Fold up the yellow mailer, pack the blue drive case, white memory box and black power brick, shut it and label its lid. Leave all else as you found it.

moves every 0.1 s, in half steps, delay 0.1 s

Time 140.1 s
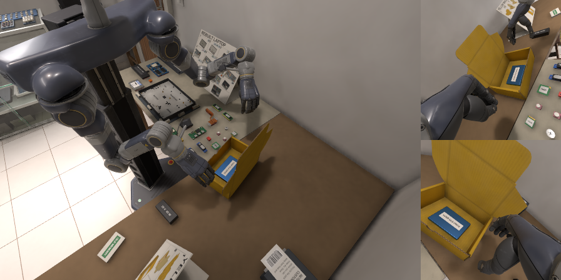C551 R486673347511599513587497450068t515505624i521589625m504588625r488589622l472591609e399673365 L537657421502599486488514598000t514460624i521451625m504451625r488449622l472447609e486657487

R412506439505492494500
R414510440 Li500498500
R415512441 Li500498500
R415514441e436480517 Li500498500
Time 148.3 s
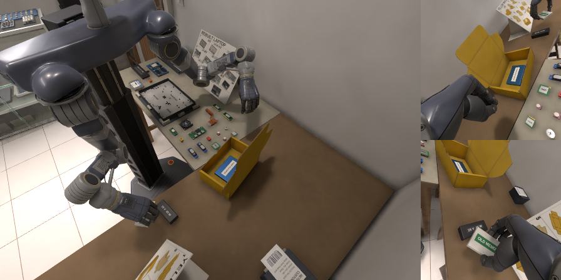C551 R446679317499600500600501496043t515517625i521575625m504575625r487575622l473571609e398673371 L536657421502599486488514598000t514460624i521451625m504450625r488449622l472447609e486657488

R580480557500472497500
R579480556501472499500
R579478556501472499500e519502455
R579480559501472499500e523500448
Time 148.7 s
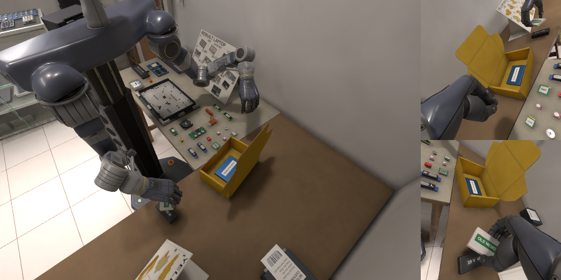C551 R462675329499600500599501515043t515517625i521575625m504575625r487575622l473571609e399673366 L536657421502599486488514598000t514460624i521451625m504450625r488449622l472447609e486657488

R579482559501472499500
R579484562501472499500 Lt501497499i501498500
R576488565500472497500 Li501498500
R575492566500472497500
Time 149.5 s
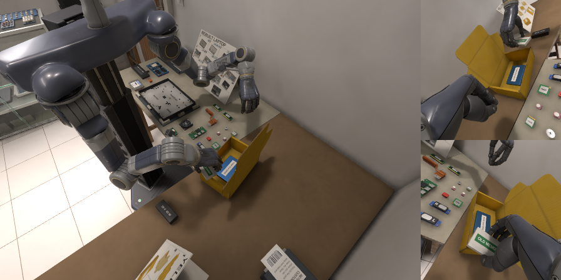C551 R499670359499600500582501557043t515517625i521575625m504575625r487575622l473571609e423668344 L537657421502599486488514598000t514460624i522451625m504450625r488449622l472447609e486657488

R575490566501472499500 Li500498500
R576490565501472496500
R576492565501472496500
R574492562501474499500
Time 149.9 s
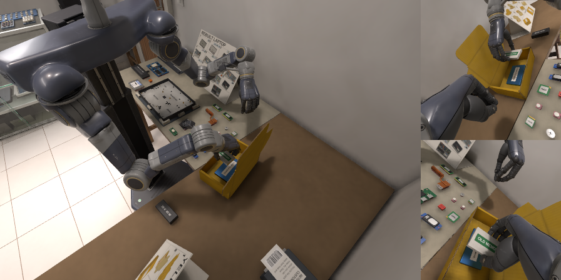C551 R514668372499600499569501572043t515517625i521575625m504575625r487575622l473571609e435662342 L537657421502599486488514598000t514460624i521451625m504450625r488449622l472447609e486657488

R549494542501482499500
R516496515
hold
hold
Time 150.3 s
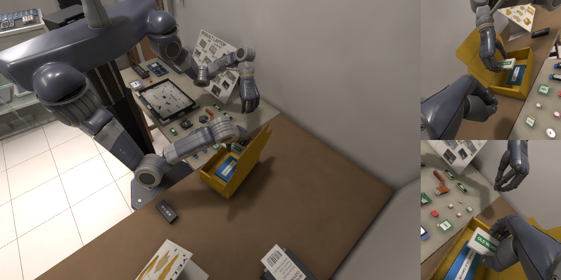C551 R523668380499600500561501579043t515517625i521575625m504575625r487575622l473571609e446655343 L537657421502599486488514598000t514460624i521451625m504450625r488449622l472447609e486657488

hold
hold
hold
R500500497
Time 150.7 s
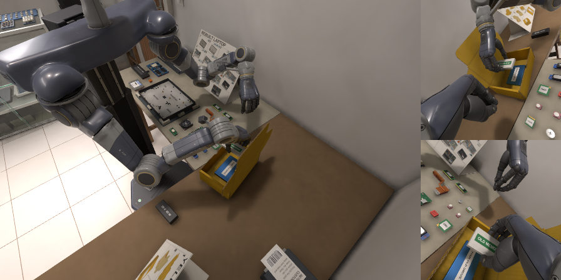C551 R523668379500600500561500579043t515517625i521575625m504575625r487575622l473571609e445656343 L537657421502599486488514598000t514460624i521451625m504450625r488449622l472447609e486657488

hold
hold
hold
R501530496
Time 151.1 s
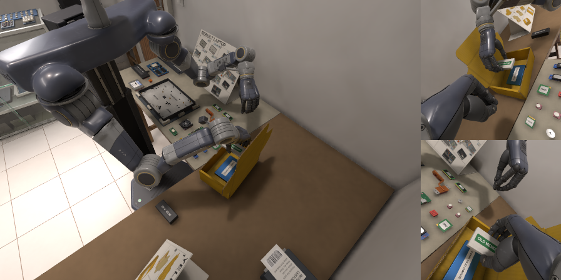C551 R523668379500600500561500579043t515517625i521575625m504575625r487575622l473571609e445656343 L537657421502599486488514598000t514460624i521451625m504450625r488449622l472447609e486657488

R507562493
R507574493
R505572494
R501570496
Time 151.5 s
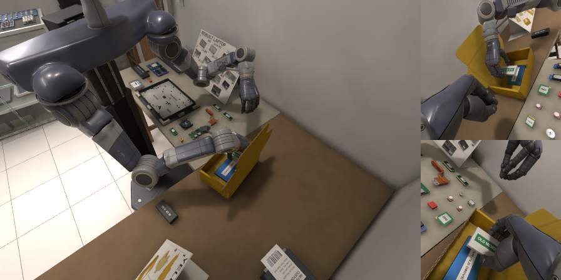C551 R525681378500600500561500579043t515517625i521575625m504575625r487575622l473571609e442658344 L537657421502599486488514598000t514460624i521451625m504450625r488449622l472447609e486657488

R499564499
R497546500
R497528500
R497520500
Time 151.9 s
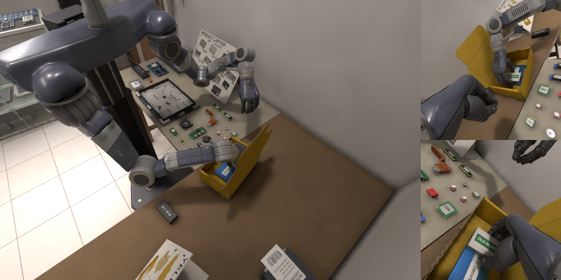C551 R525693377500600500561500579043t515517625i521575625m504575625r487575622l473571609e438661345 L537657421502599486488514598000t514460624i521451625m504450625r488449622l472447609e486657488

R497518500t500509499i500495500m500498500 Li501498500
R497510500t500503500i500498500m500499500r500499500
Rt500499500i500501500m500501500r500501500l500501500
Rt500498500i500502500m500502500r500503500l500503500
Rt500497500i500503500m500504500r500504500l500504500
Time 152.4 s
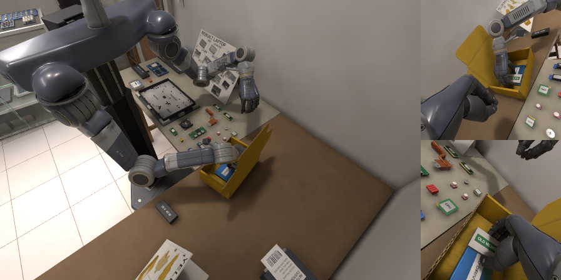C551 R525696378500600500561500579045t515516625i521576626m504576625r487575622l473571609e438662346 L536657421502599486488514598000t514460624i522451625m504450625r488449622l472447609e486657488

Rt500496500i500504500m500505500r500505500l500505500
Rt500493500i500507500m500507500r500507500l500512500
Rt500492500 Li500498500
Rl501505500
